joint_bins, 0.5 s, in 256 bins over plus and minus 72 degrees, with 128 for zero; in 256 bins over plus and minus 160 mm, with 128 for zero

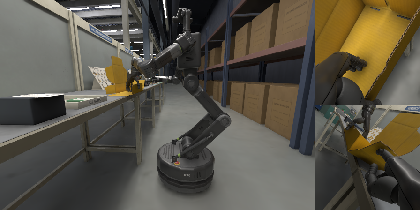R joints 10 38 4 84 104 -81 -80, 421 -288 830, 17 50 -85, 27 80 53, 0, tips 31 83 87, 27 142 97, 5 40 64, -10 37 59, -23 37 54. L joints 54 26 -61 103 48 -92 35, 431 68 854, -30 16 -94, -84 42 34, 76, tips 17 -12 124, 21 -104 125, 4 -101 124, -13 -108 121, -28 -105 101. Torso joints 299. Base. Camera 102 1261 938, 12 -98 -18, -99 -11 -2

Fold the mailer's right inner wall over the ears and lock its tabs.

162 117 109 106 128 111 126 0 128 128 128 127 130 127 128 128 128 128 128 128 128 128 128 128 128 128 128 128 128 128 201 128 128 128 128 128 128 128 128 128 128 128 128 128 128 128 128 128 128 128
